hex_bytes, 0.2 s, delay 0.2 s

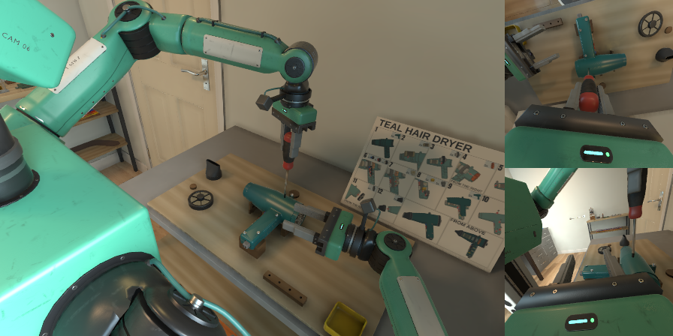R 104 475 472, -87 0 49, 49 1 87, 56. L 98 372 603, 0 100 -1, -47 0 88, 29. Base. Camera 651, 1 58 81, 100 -2 0

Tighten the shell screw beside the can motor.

8008008008008008007D07298038297FB81130FFFC800800800
